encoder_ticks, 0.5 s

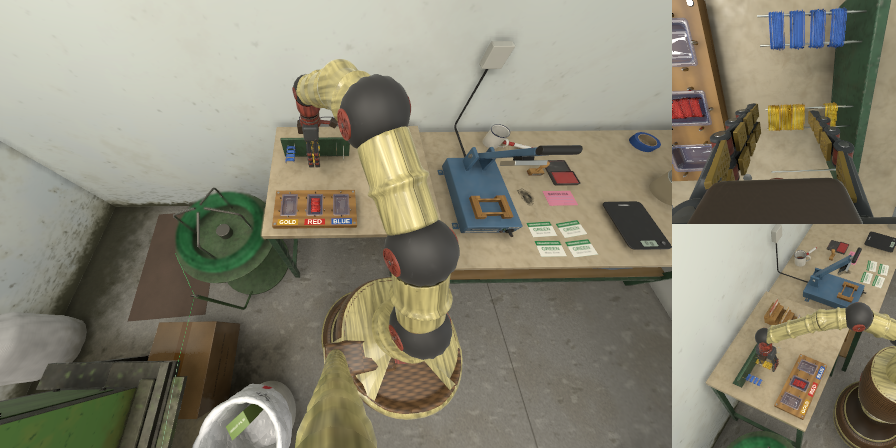R joints -17 31 20 71 0 58 -68, 697 208 903, 1 0 -100, 100 -8 1, 66. Torso joints 138. Base. Camera 41 188 1608, 43 -5 -90, -10 -99 0
1852,2405,2275,2850,2049,2702,1273,66,138,0,0,2048

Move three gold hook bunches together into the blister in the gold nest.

1852,2405,2275,2851,2048,2702,1274,47,138,0,0,2048
